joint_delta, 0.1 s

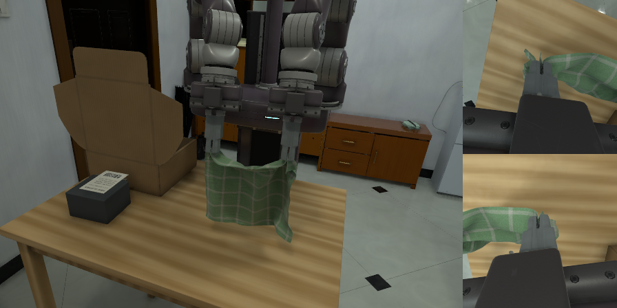R joints -30 3 55 64 -8 44 24, 470 27 270, 25 4 -97, 19 -98 1, 2. L joints -4 1 33 104 -7 28 19, 446 174 272, 26 4 -97, 16 -99 1, 2. Torso joints 749. Base. Camera 998 258 510, -86 -31 -41, -36 93 4

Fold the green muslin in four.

R497493495495460511609502 L510527480461533503389501 B500500500
